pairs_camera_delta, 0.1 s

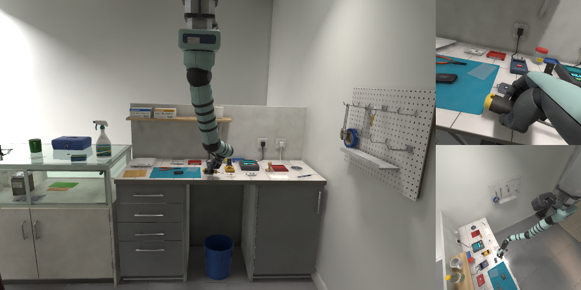R -58 178 1960, -46 86 24, 11 -22 97, 26, tips 14 25 124, 22 67 125, 5 67 125, -11 40 59, -27 38 54. Base. Camera 1514, 3 -97 -22

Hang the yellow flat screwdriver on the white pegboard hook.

position x=+10 y=-26 z=-13 rotation rx=-0.1 ry=-0.1 rz=+0.0 grip=-15 thumb thumb_x=+4 thumb_y=+30 thumb_z=-11 index index_x=-1 index_y=-15 index_z=-4 middle middle_x=+0 middle_y=-14 middle_z=-6 ring ring_x=+0 ring_y=+1 ring_z=-2 little little_x=+0 little_y=+1 little_z=-2
